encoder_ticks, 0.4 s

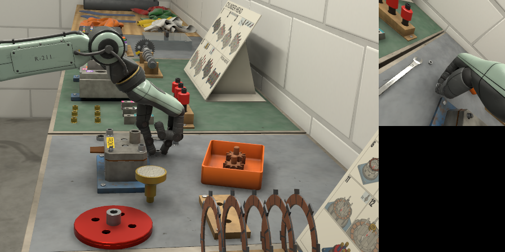R joints -34 6 93 -1 -62 1, 520 323 20, -1 0 -100, 84 55 0, 1, tips 19 41 149, 22 69 151, 8 53 89, -13 48 79. Torso joints 771. Camera 911 -761 452, -27 91 -31, 95 30 5
1656,2118,3102,2040,1342,2064,1,19,41,149,22,69,151,8,53,89,-13,48,79,771

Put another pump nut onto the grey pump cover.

1661,2117,3148,2044,1297,2058,0,20,50,146,23,60,147,8,52,83,-13,48,74,771
